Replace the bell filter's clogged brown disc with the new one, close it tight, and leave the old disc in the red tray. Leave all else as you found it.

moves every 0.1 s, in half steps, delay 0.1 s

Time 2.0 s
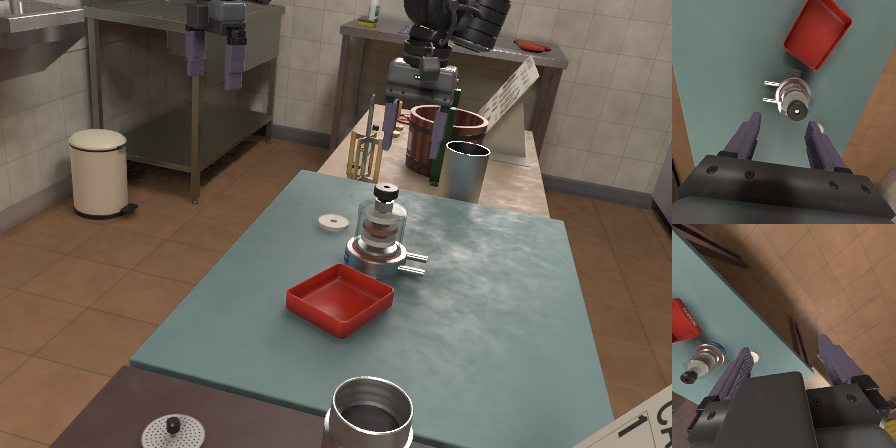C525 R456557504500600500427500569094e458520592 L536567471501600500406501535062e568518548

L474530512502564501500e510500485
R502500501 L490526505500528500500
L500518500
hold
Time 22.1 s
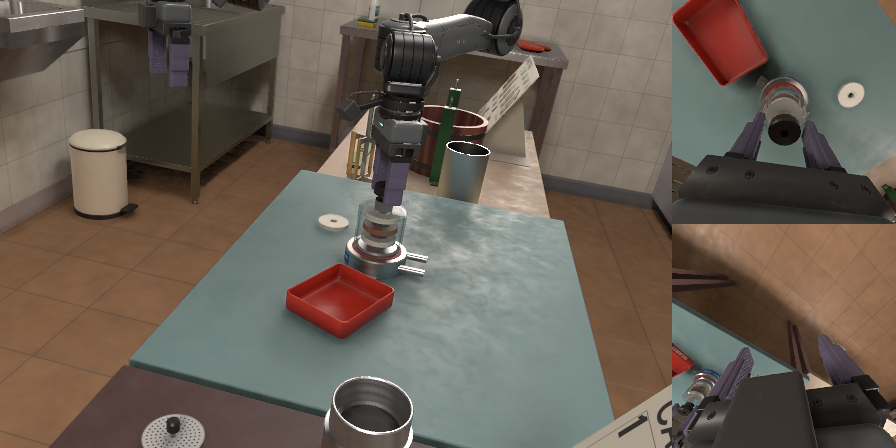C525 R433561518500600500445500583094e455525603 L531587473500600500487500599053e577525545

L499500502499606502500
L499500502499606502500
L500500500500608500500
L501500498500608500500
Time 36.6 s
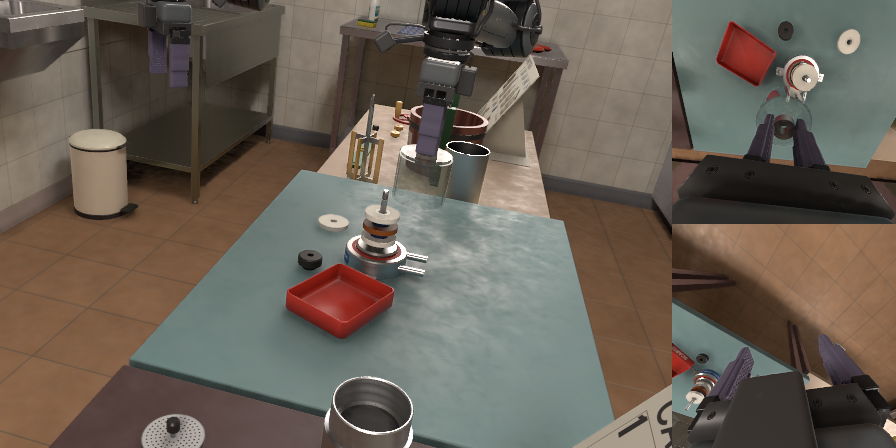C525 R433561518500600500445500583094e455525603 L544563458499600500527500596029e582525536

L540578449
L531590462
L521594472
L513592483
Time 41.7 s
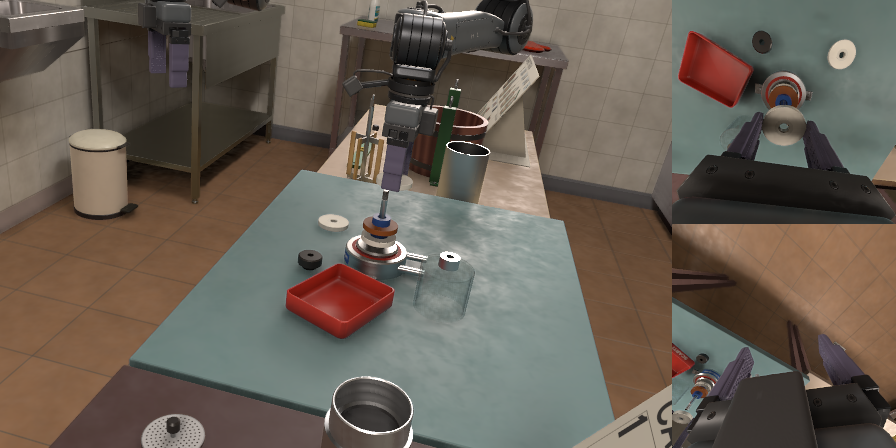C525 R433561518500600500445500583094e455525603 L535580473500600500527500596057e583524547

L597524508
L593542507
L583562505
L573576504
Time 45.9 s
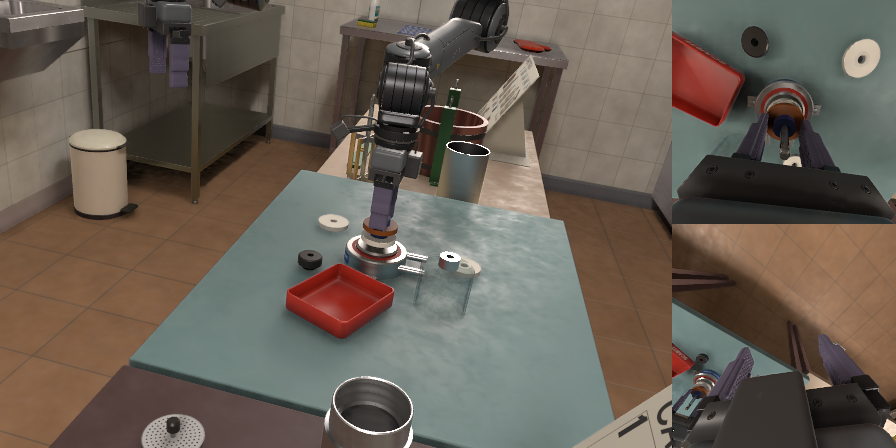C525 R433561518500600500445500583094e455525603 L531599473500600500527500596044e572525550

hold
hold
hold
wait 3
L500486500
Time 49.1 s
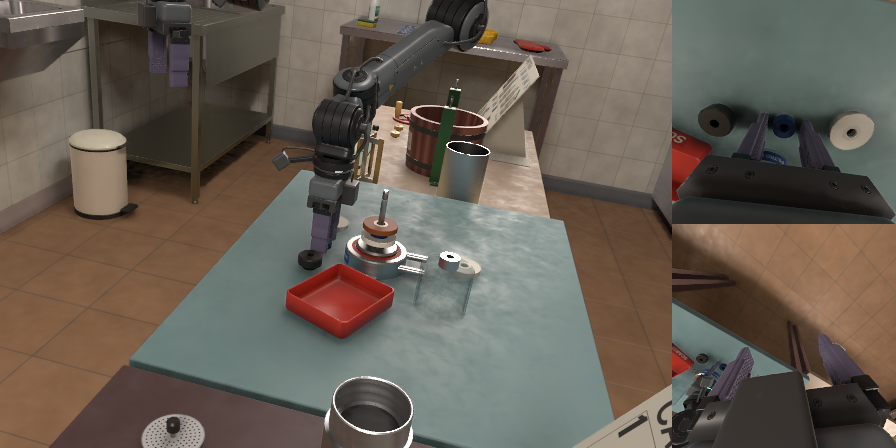C525 R433561518500600500445500583094e455525603 L509618484500600500528500596044e561524547

L500472500
L503448499
L506426496500500500528
L518414492
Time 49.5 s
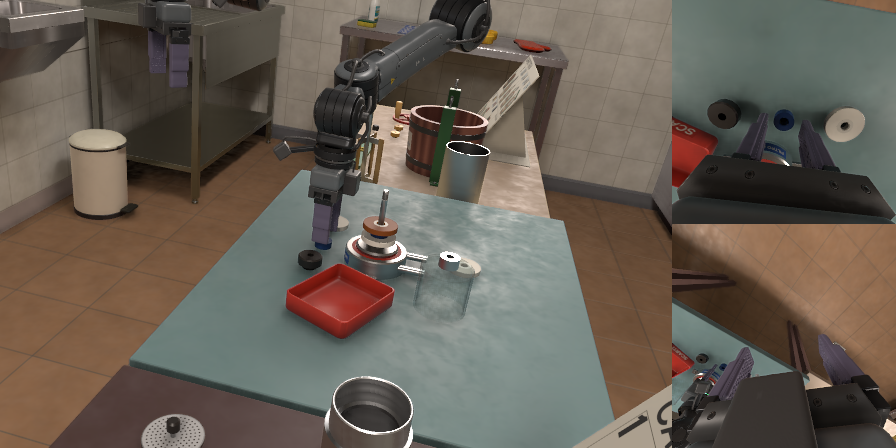C525 R433561518500600500445500583094e455525603 L509611484500600500528500596044e564525548

L528408487
L539412480
L550420474
L563434468
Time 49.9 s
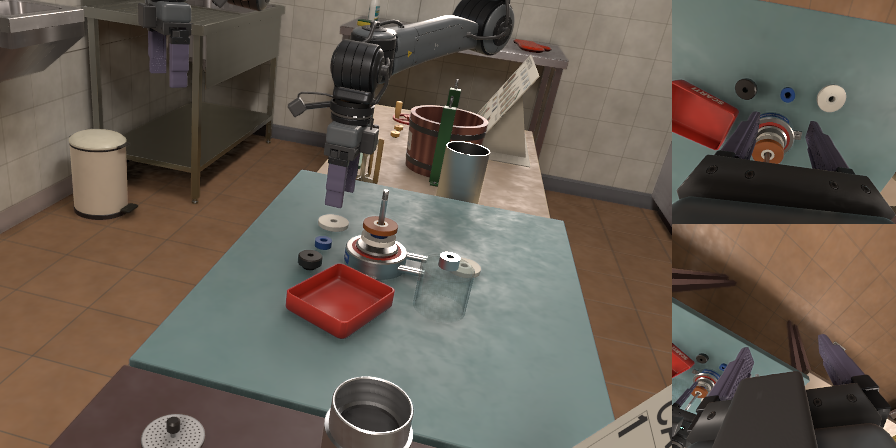C525 R433561518500600500445500583094e455525603 L515592481499600500528500596072e574525546

L569450464
L559480469
L543512477
L523546489
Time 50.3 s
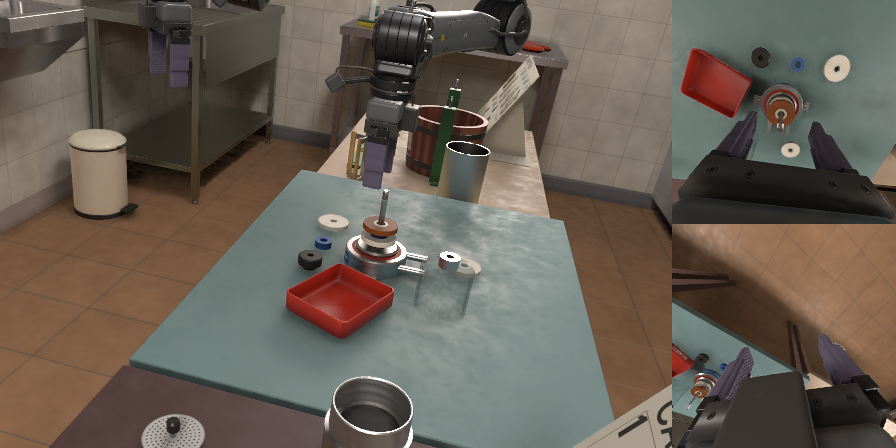C525 R433561518500600500445500583094e455525603 L529581474499600500528500596072e581525546

L508568496
L500572500
L498564499
L501546498
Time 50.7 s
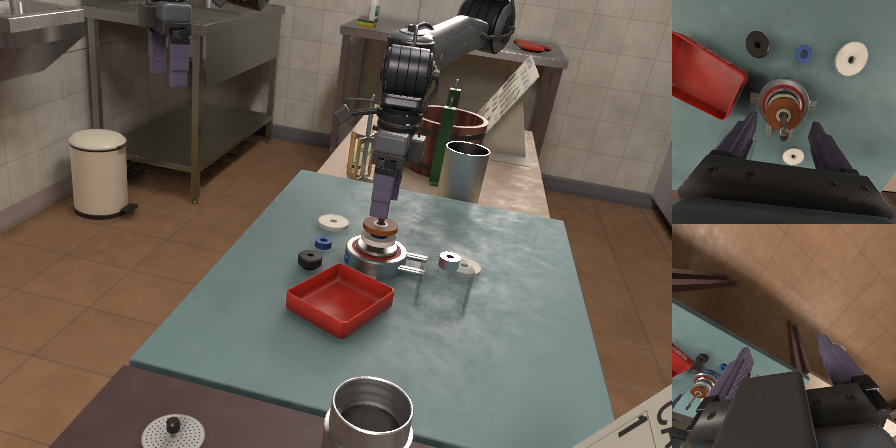C525 R433561518500600500445500583094e455525603 L531594473500600501527500596072e574525549

L500528500
hold
hold
L500500500
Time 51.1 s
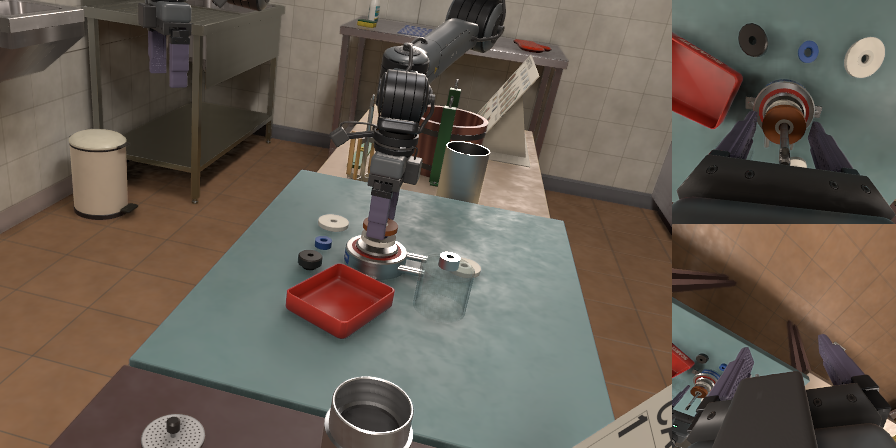C525 R433561518500600500445500583094e455525603 L531601473500600500527500596072e570525550

L500502500500500500480
hold
hold
hold
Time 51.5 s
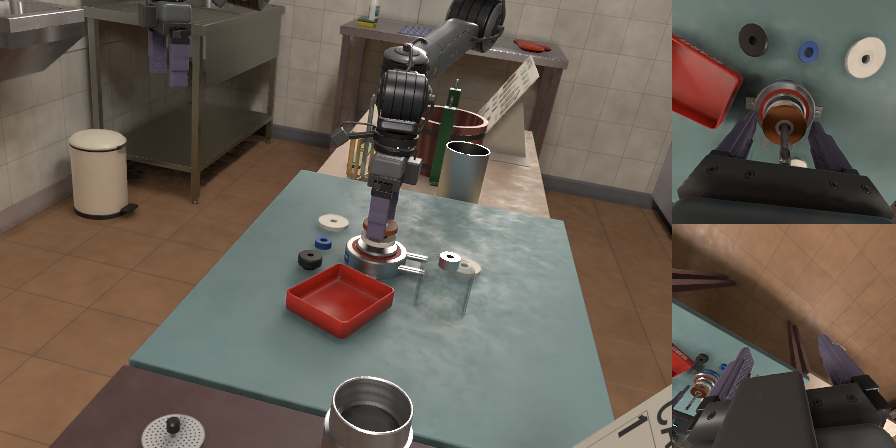C525 R433561518500600500445500583094e455525603 L531601473500600500528500596072e570525550

hold
hold
hold
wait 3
L500486500
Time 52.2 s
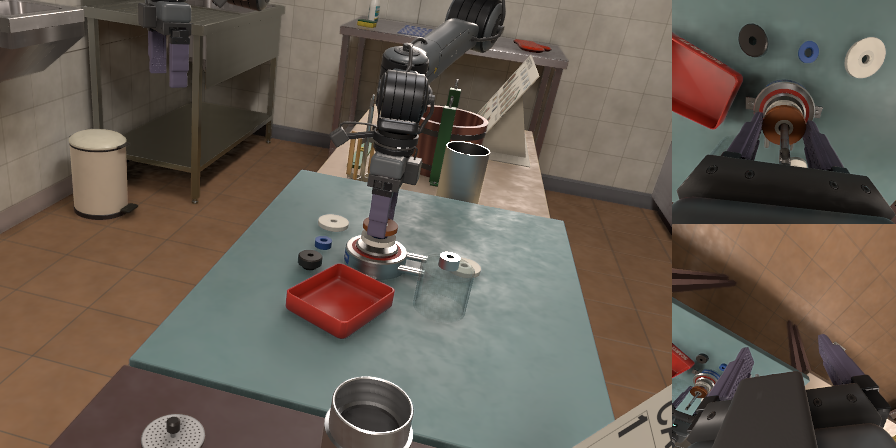C525 R433561518500600500445500583094e455525603 L531601473500600500528500596057e570525550

L500468500
L500446500
L500432500
L501426498
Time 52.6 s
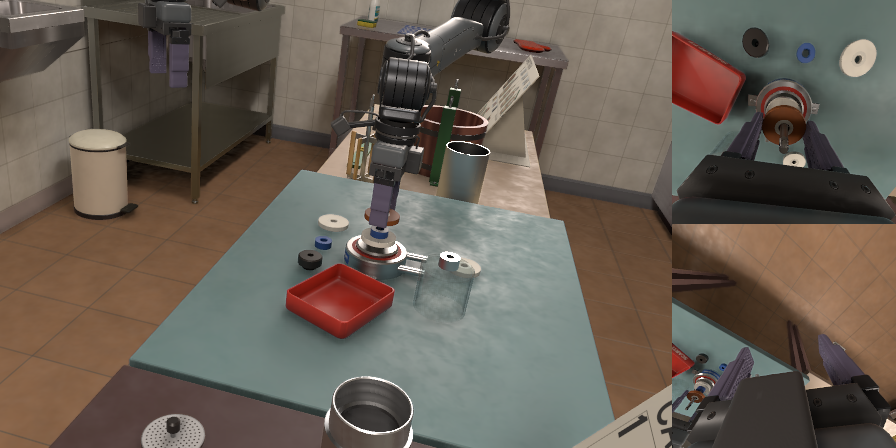C525 R433561518500600500445500583094e455525603 L531595473500600500528500596057e574525550

L498422493
L488438468
L477462440
L466496419
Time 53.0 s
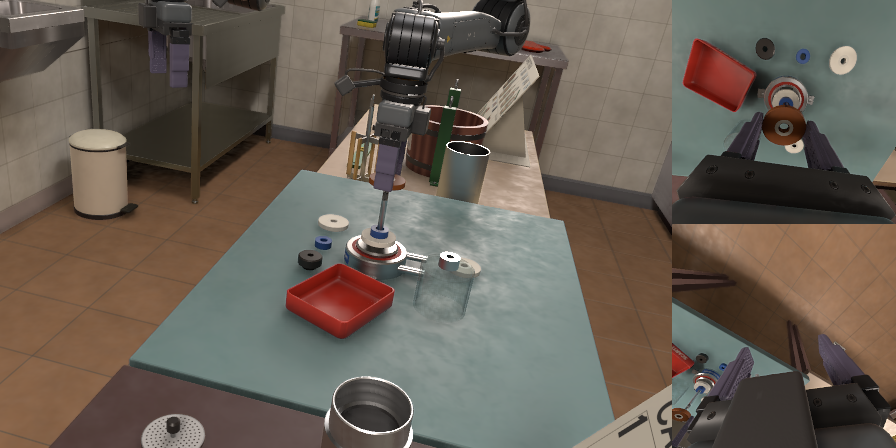C525 R433561518500600500445500583094e455525603 L531580470500600500528500596057e580525543

L462518407
L462534407
L466548413498500499500
L473568428
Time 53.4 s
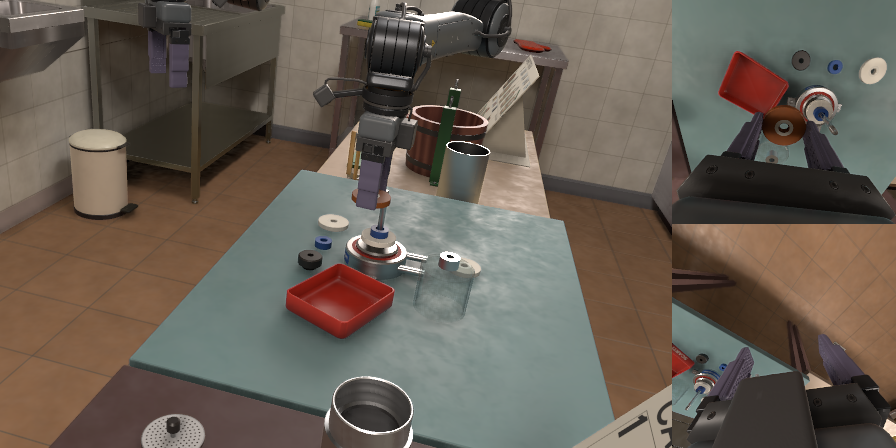C525 R433561518500600500445500583094e455525603 L523582451500600501527499596057e566524528

L479582443e447480454
L487586465
L496580483
L497560497
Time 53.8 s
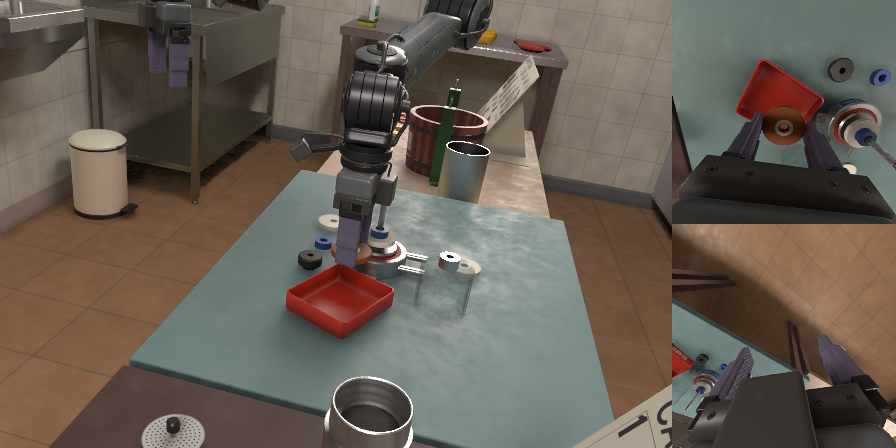C525 R433561518500600500445500583094e455525603 L518599438500600501527499596057e553520516

L500538500
L500518500
hold
hold
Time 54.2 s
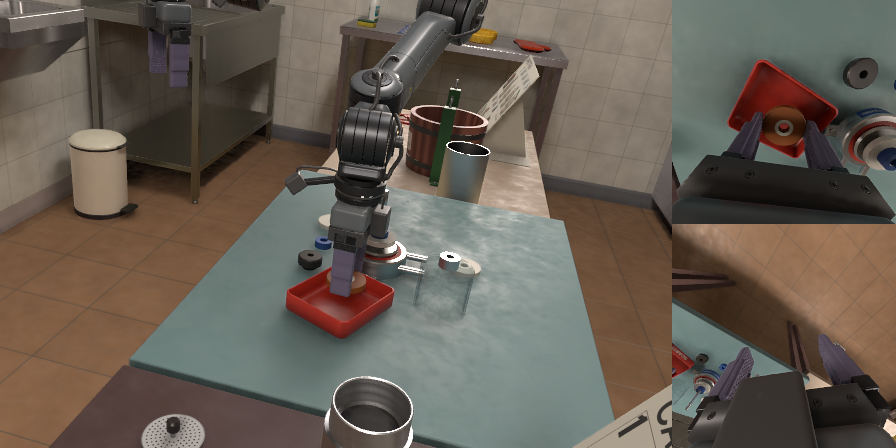C525 R433561518500600500445500583094e455525603 L517608437500600500527500596057e550518513

hold
L502508501
L502518501
L500530500
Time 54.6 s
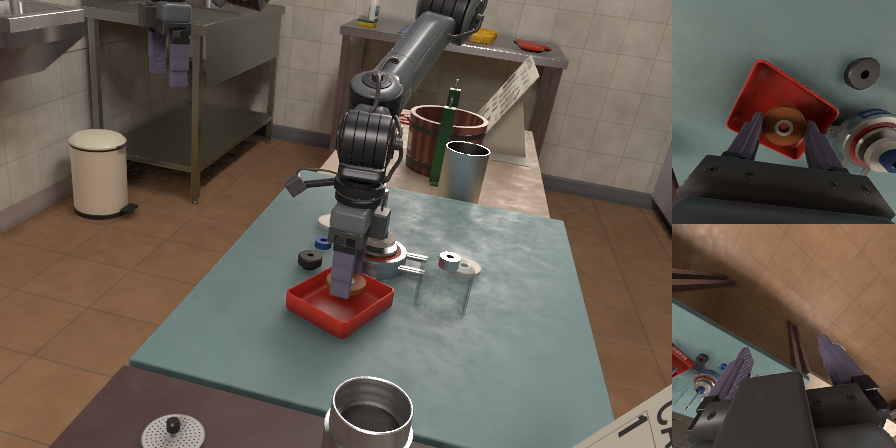C525 R433561518500600500445500583094e455525603 L518609438500600500528500596057e550518513

L498536499
L498528499
L500518500
L500510500
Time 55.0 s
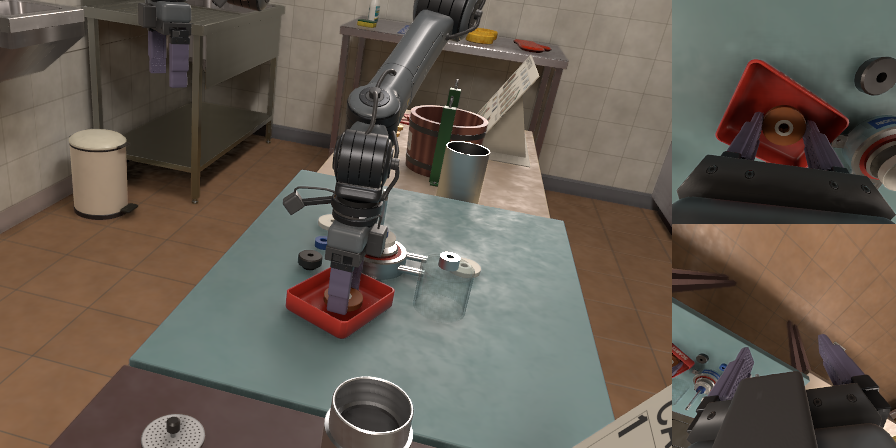C525 R433561518500600500445500583094e455525603 L517616438500600500528500596057e548516509

L502506501500500500510
hold
L501500498
hold
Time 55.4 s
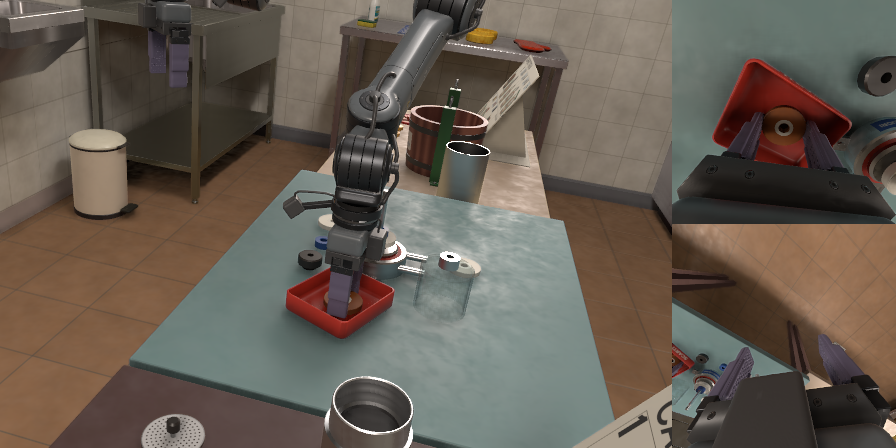C525 R433561518500600500445500583094e455525603 L518617438500600500528500596061e548515508

hold
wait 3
L500488500
L499474502
L500456504
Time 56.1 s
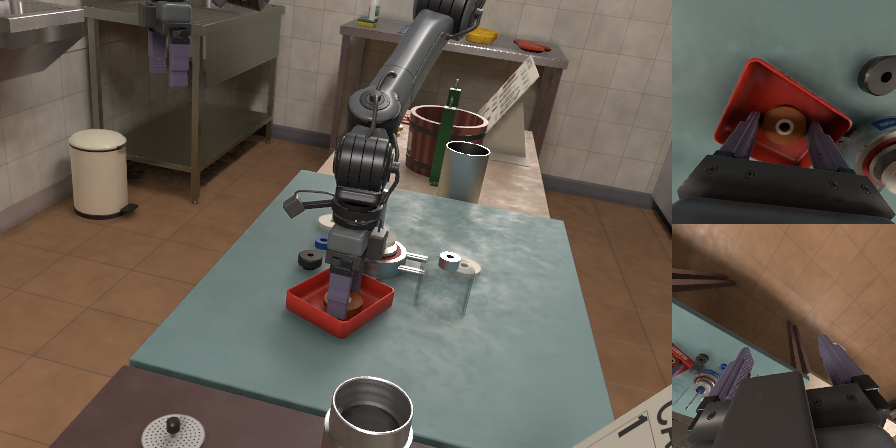C525 R433561518500600500445500583094e455525603 L518616437500600500528500596067e548516509

L500442513500500500509
L498444540
L497458571
L495474592
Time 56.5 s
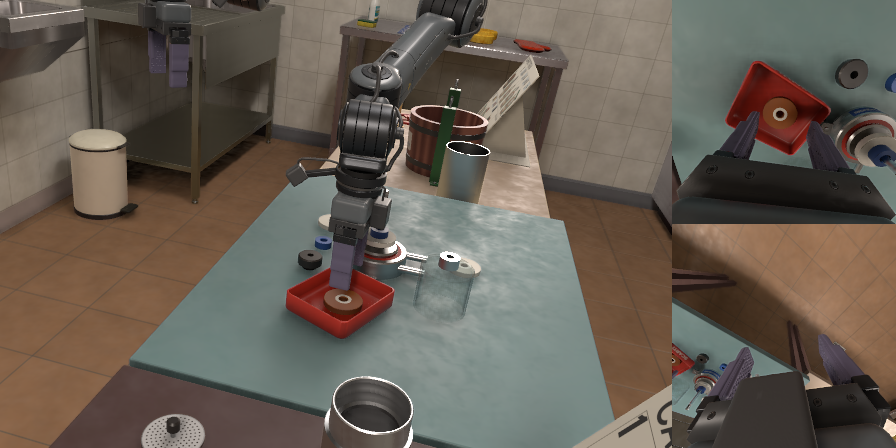C525 R433561518500600500445500583094e455525603 L517604441500600499527501596067e552520519

L495482599
L494490602
L493496604
L496502603
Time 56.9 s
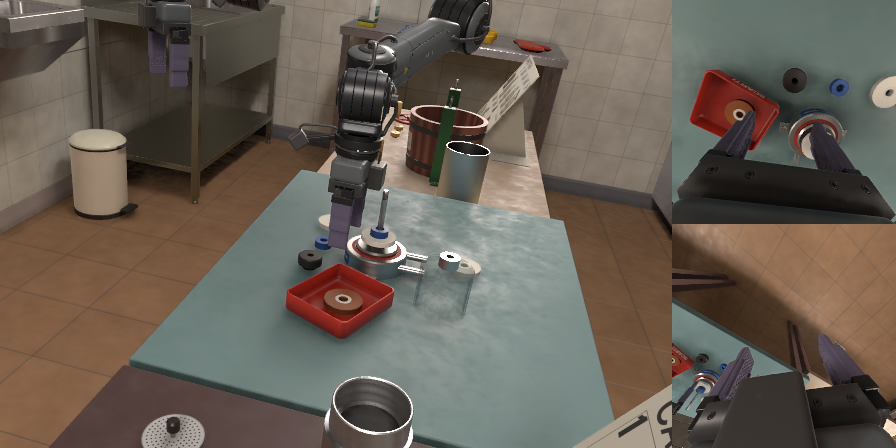C525 R433561518500600500445500583094e455525603 L516600462500600499527501596076e561524536

L496506601e547500558
L495510600
L495514600
L493524598
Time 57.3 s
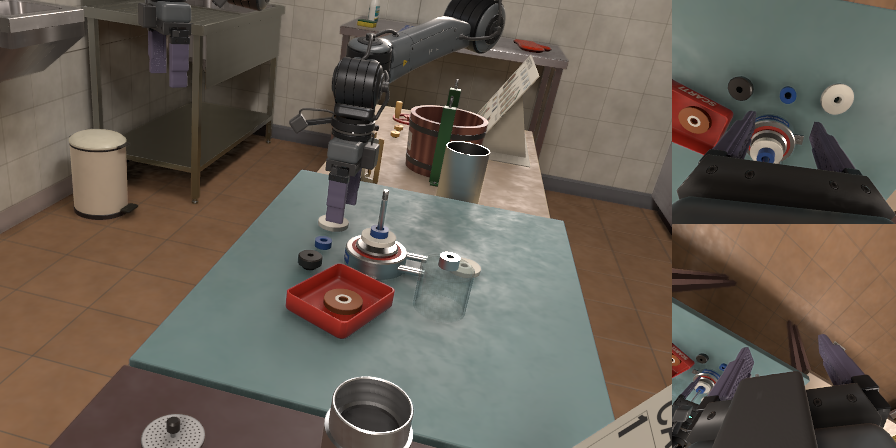C525 R433561518500600500445500583094e455525603 L515601485500600499528501596076e570525550

L494532590
L496540569
L498546544
L499540519
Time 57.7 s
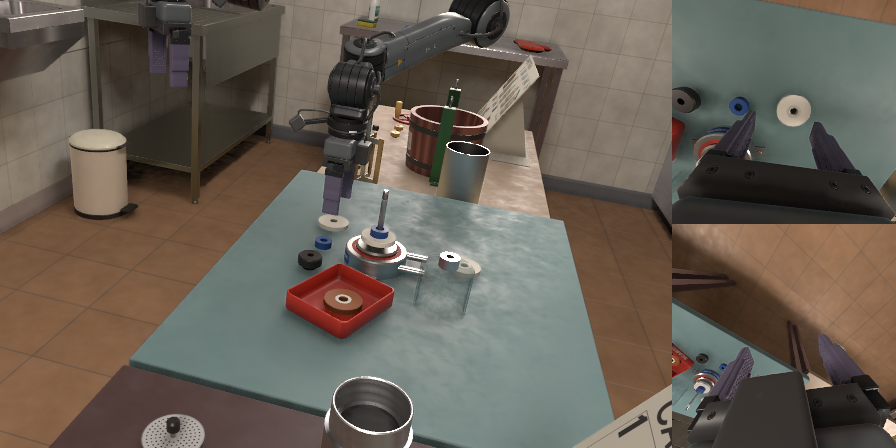C525 R433561518500600500445500583094e455525603 L514607504500600500527500596076e573523561

L500528504
L501514498
hold
hold
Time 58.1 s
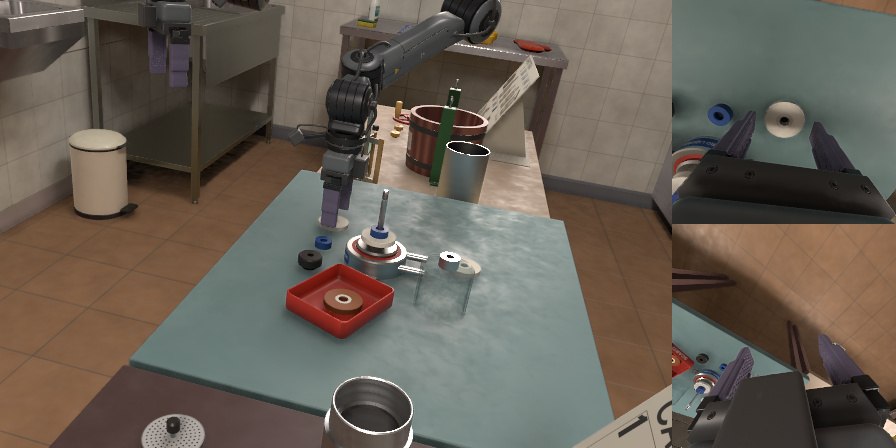C525 R433561518500600500445500583094e455525603 L514614506500600500527500596076e570522563

L500508500
L497516501
L497516501
L500516500
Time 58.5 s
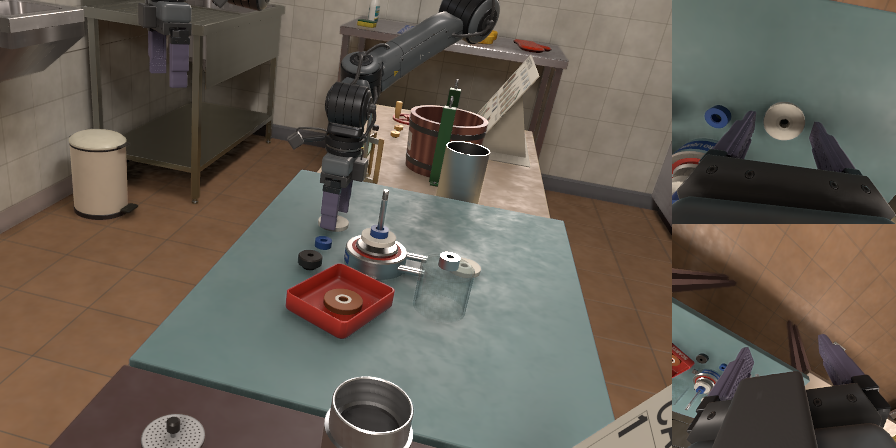C525 R433561518500600500445500583094e455525603 L513616507500600500527500596076e569522563

hold
hold
hold
L500500500500500500476
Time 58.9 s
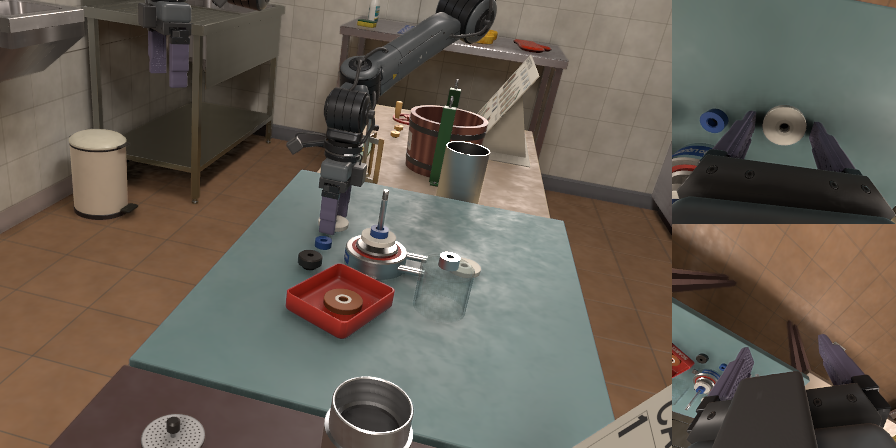C525 R433561518500600500445500583094e455525603 L513618507500600500527500596076e568522563

hold
hold
hold
hold
hold
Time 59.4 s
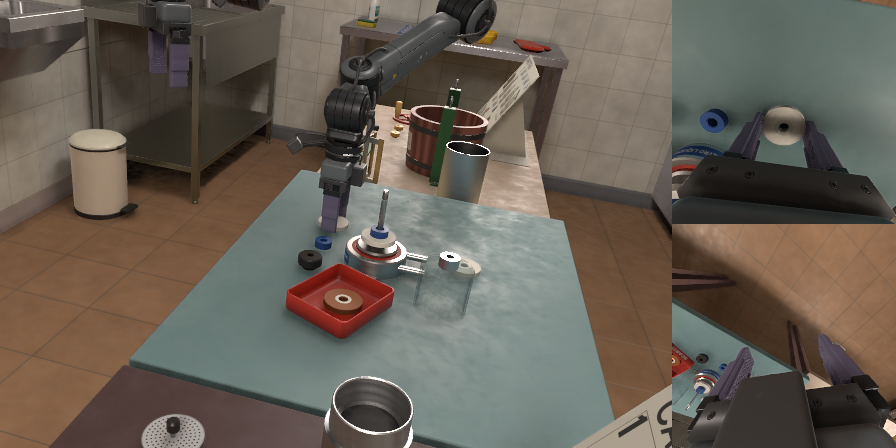C525 R433561518500600500445500583094e455525603 L513618507500600500527500596056e568522563

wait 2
L500486500e512502496
L501468498
L504440495
L506416489
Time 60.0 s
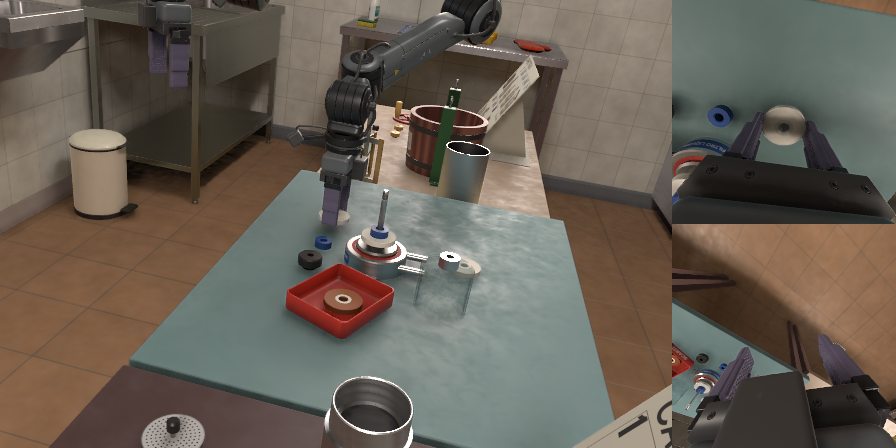C525 R433561518500600500445500583094e455525603 L514613506500600500527500596056e570522563

L510404478
L517400466
L526408452
L534420438
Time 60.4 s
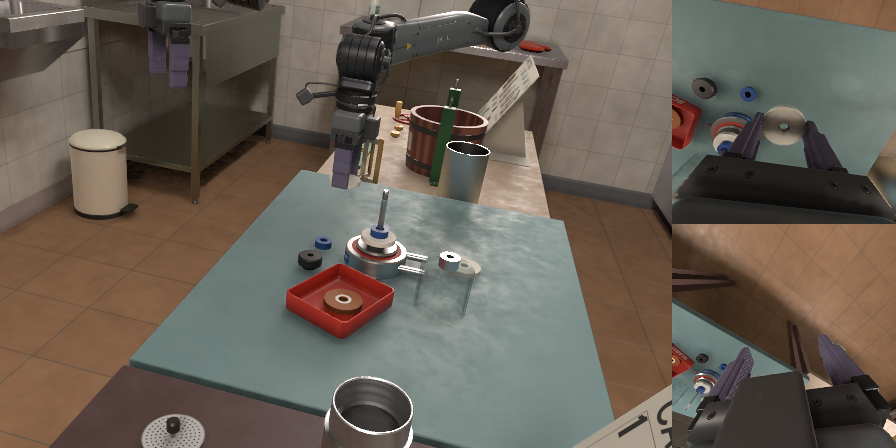C525 R433561518500600500445500583094e455525603 L517591501500600499528501596056e582523554

L540436421
L545454412
L545476414
L543496420
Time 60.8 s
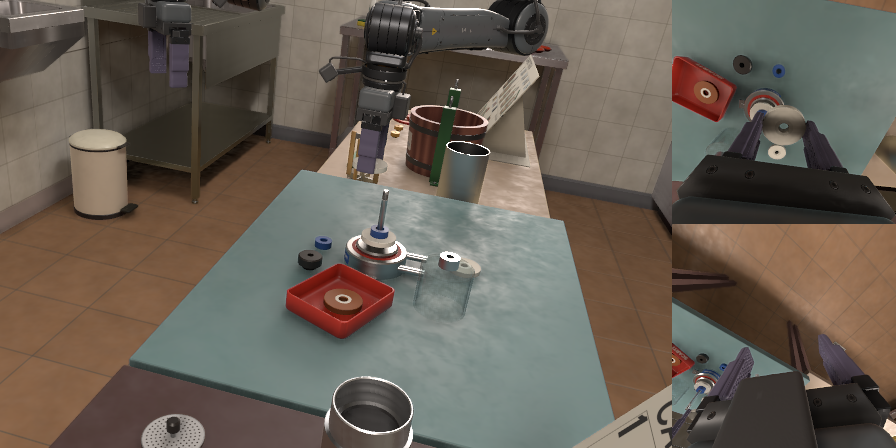C525 R433561518500600500445500583094e455525603 L526579483500600500528500596056e588524544

L529512445
L516520470
L506514489
L501504496
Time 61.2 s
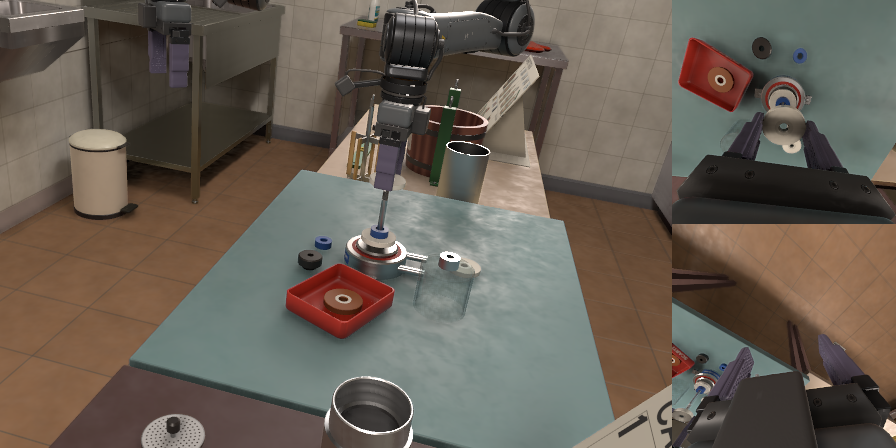C525 R433561518500600500445500583094e455525603 L531581473500600500527500596056e582525543

hold
hold
L500508500
L499516502
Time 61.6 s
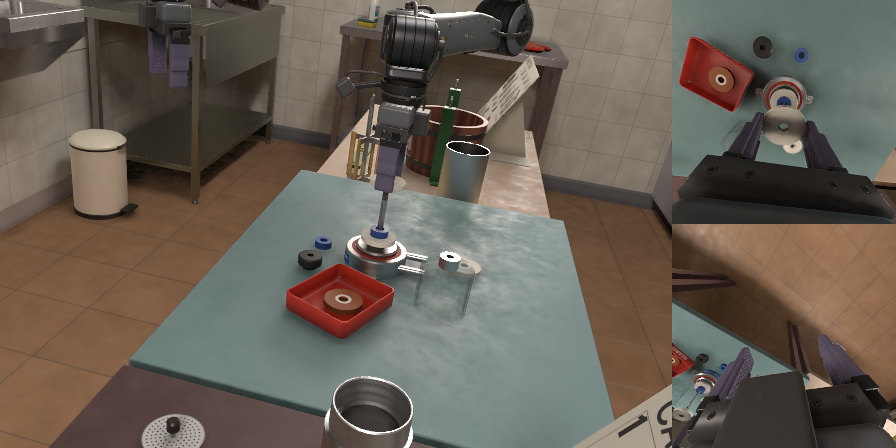C525 R433561518500600500445500583094e455525603 L531582473500600500527500596056e581525543

L499520502
L498522499
L500536500
L500550500
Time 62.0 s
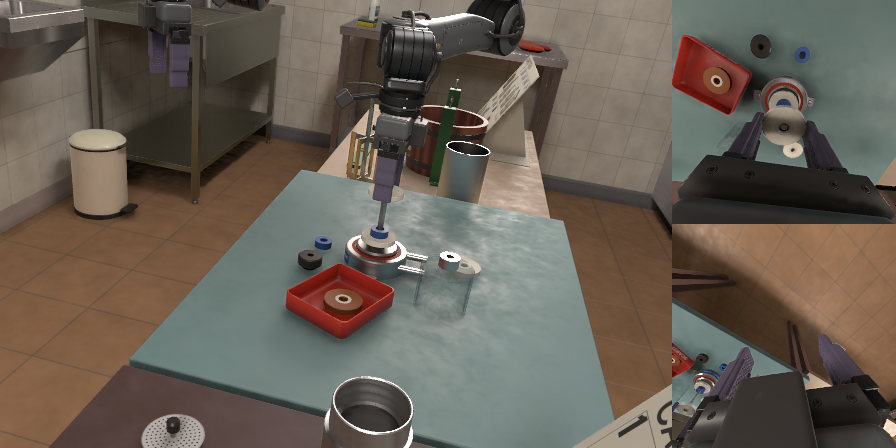C525 R433561518500600500445500583094e455525603 L531587473500600500528500596056e578525545

L499556502
L500554500
L500540500
L500526500
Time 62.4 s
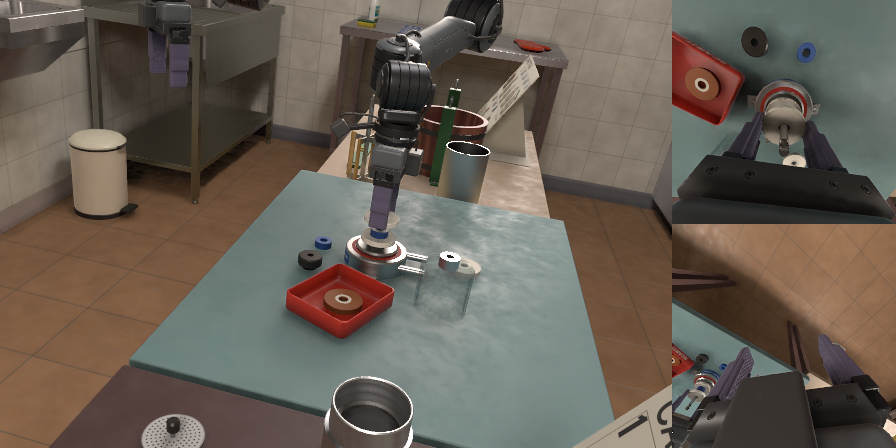C525 R433561518500600500445500583094e455525603 L531599473500600500527500596056e569525549

L500512500
hold
hold
L500500500500500500516
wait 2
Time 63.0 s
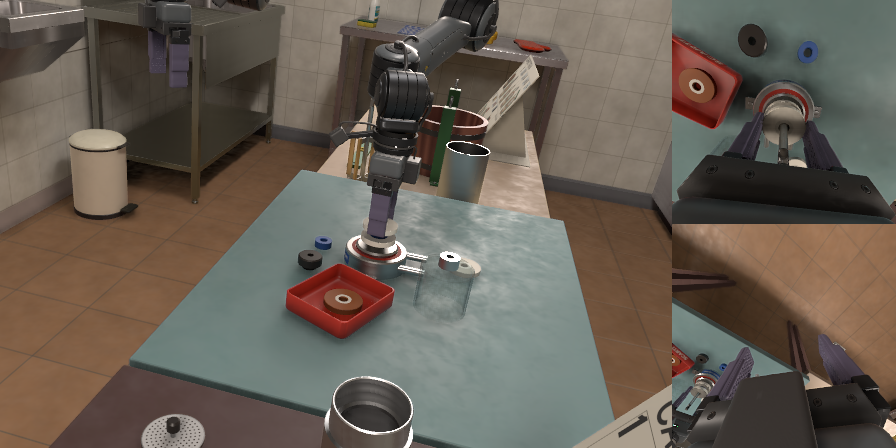C525 R433561518500600500445500583094e455525603 L531601473500600500527500596056e566525550

hold
hold
hold
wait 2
L500486500
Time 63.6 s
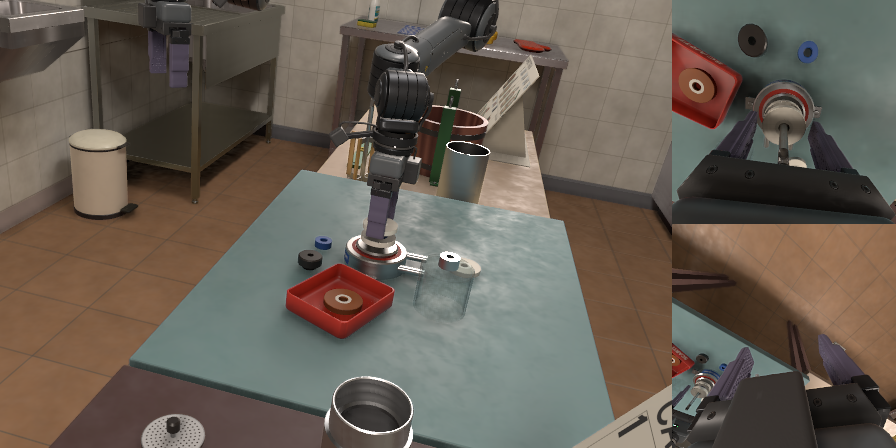C525 R433561518500600500445500583094e455525603 L531601473500600500527500596072e566525550

L501468498
L501442498
L500422500
L495424502
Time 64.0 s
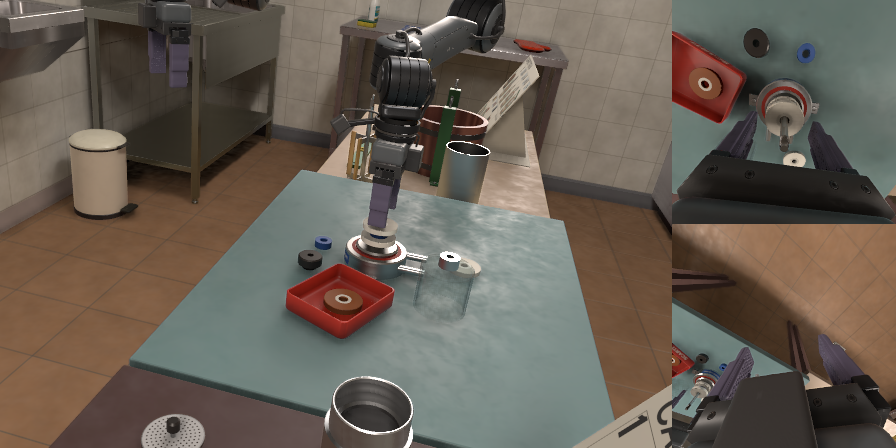C525 R433561518500600500445500583094e455525603 L531594473500600500528500596072e572525548

L486440508502500501476
L460474521
L437510532
L428544537
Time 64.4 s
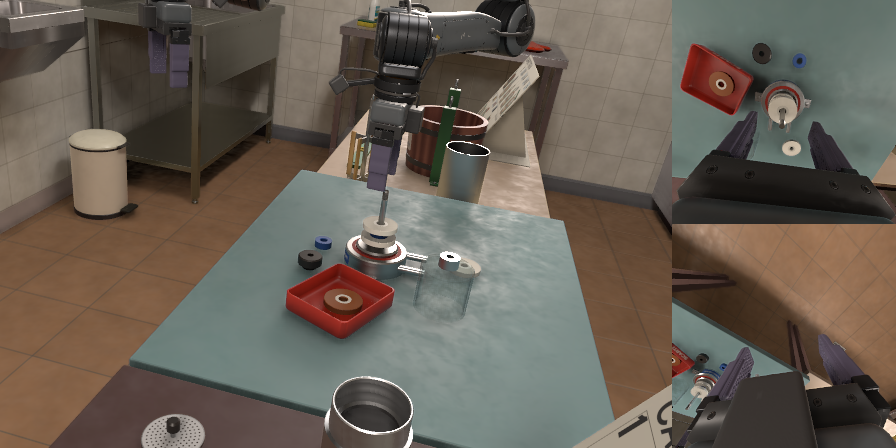C525 R433561518500600500445500583094e455525603 L527581475500600500528500596072e581525541

L432564534
L444582530500500500500e433498537
L460592521e434496535
L478588513
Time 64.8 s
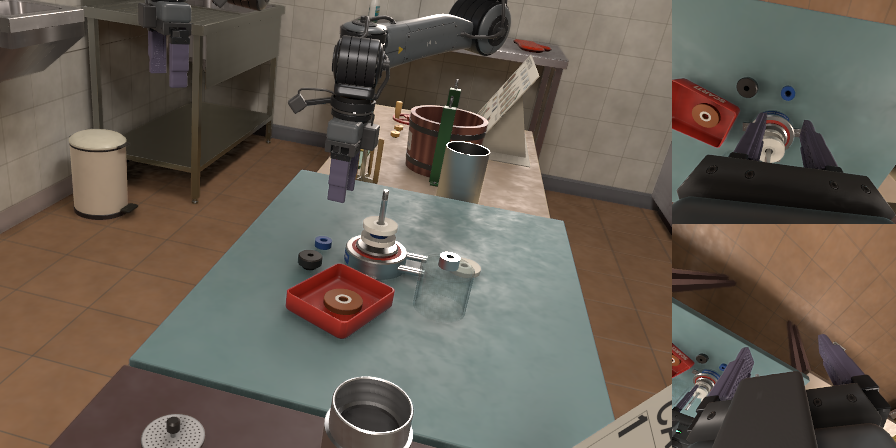C525 R433561518500600500445500583094e455525603 L513595482500600500527500596048e569525545

L489574507
L497552503
L500532500
L500516500
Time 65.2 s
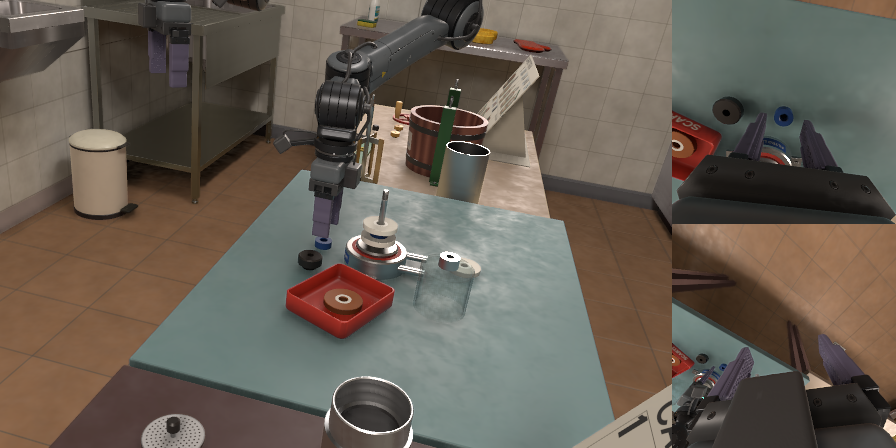C525 R433561518500600500445500583094e455525603 L509611484500600501527499596048e558524549

hold
hold
hold
L500508500
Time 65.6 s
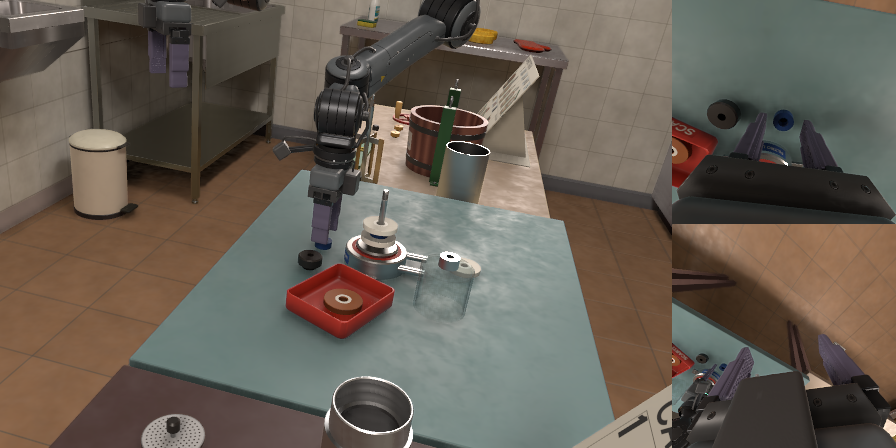C525 R433561518500600500445500583094e455525603 L509613484500600500527500596048e557524549

L500518500e502500494
L500520500e505500493
L501518498e502500494
L500512500
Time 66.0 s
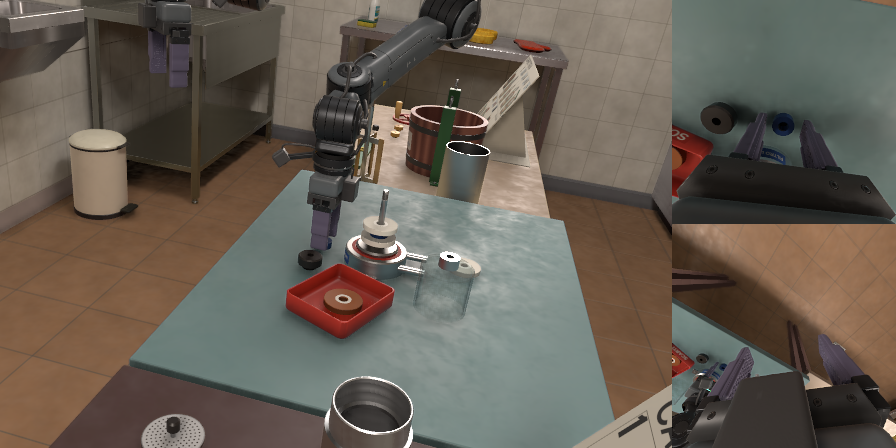C525 R433561518500600500445500583094e455525603 L509617484500600500527500596048e558524548

hold
hold
L500498500500500500476
hold
L500500500
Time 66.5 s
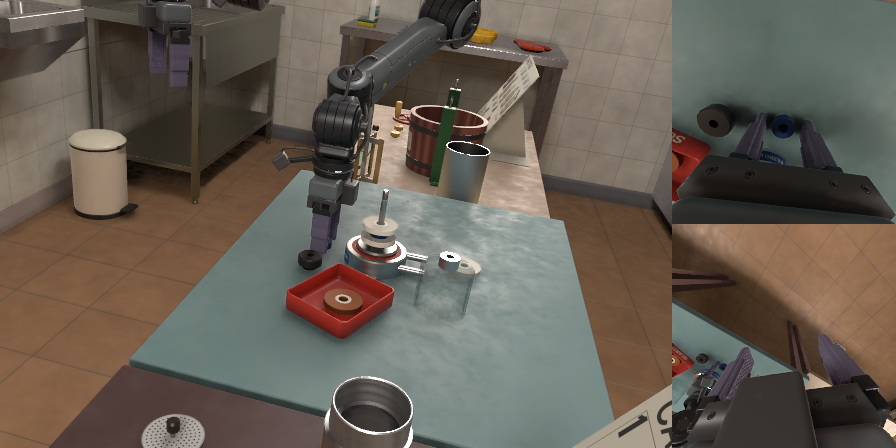C525 R433561518500600500445500583094e455525603 L509618484500600500527500596048e557524548

hold
hold
hold
hold
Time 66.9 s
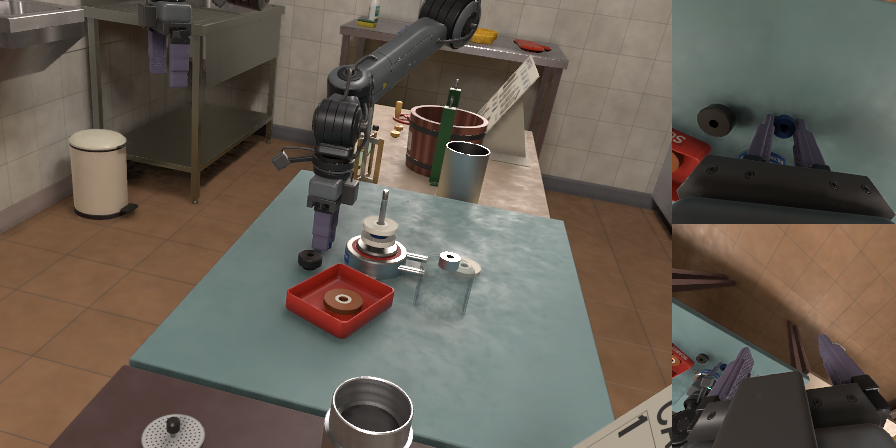C525 R433561518500600500445500583094e455525603 L509618485500600500527500596029e557524548

hold
L500486500
L501468498
L506442496
L511418493
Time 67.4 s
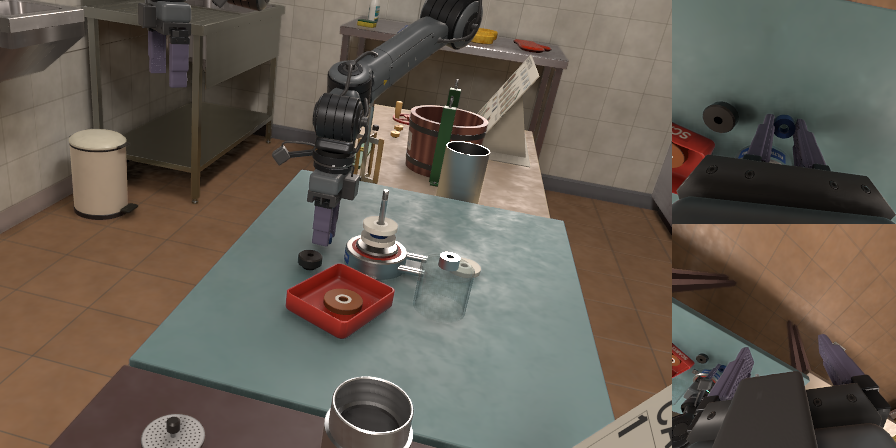C525 R433561518500600500445500583094e455525603 L509614484500600500527500596029e559524548

L521406489
L532404484
L547408477
L558416470
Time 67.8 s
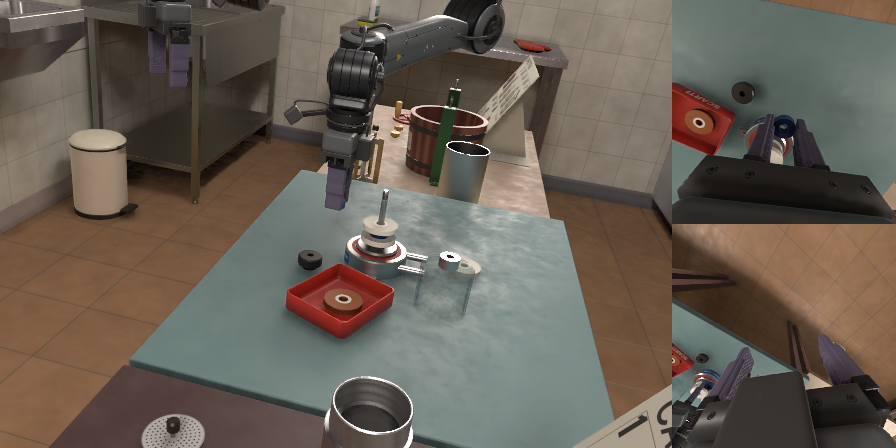C525 R433561518500600500445500583094e455525603 L514594482500600500527500596029e571525546

L568436466
L569460464
L553488473
L529508485
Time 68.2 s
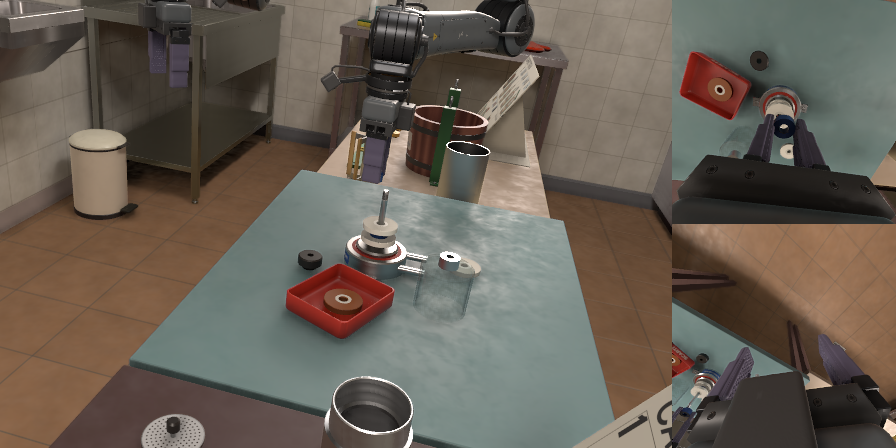C525 R433561518500600500445500583094e455525603 L527580475500600500527500596029e582525542

L511512493
hold
hold
hold
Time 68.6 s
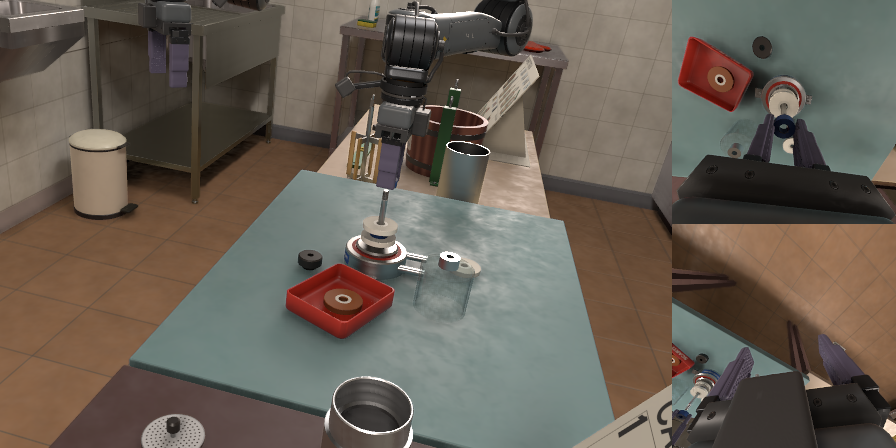C525 R433561518500600500445500583094e455525603 L531582473500600500527500596029e581525544

L499506502
L497514501
L497518501
L498518499
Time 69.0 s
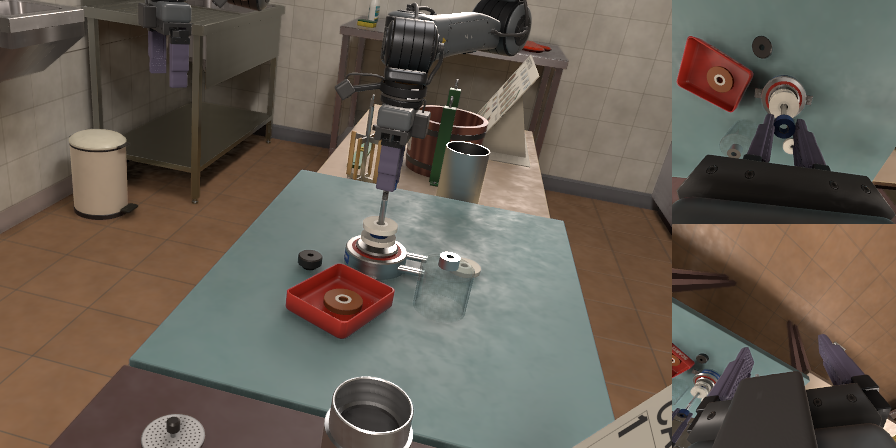C525 R433561518500600500445500583094e455525603 L531583473500600500527500596029e580525544

L501530498
L503544499
L499550502
L499548502
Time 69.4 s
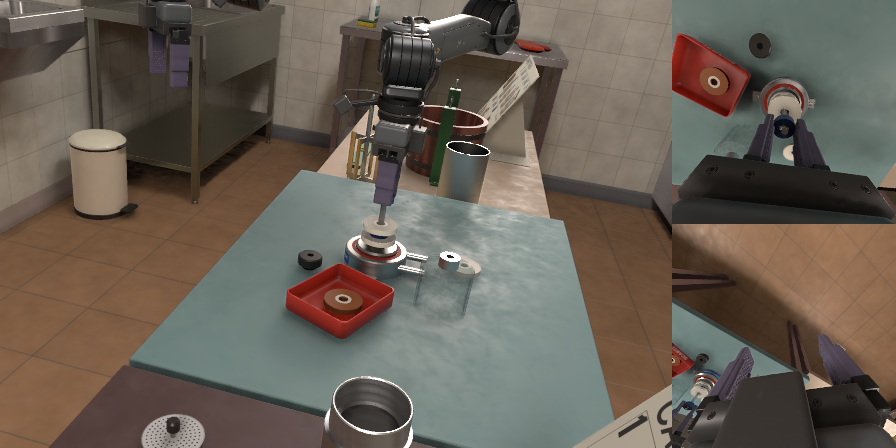C525 R433561518500600500445500583094e455525603 L531590473500600501527500596029e575525547

L500536500
L500522500
L500510500
hold
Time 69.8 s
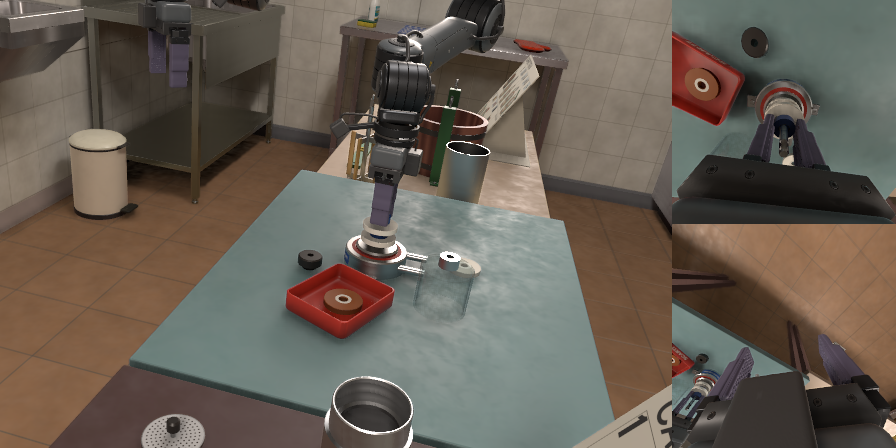C525 R433561518500600500445500583094e455525603 L531598473500600500527500596029e569525549

hold
L500500500500500500515
hold
hold
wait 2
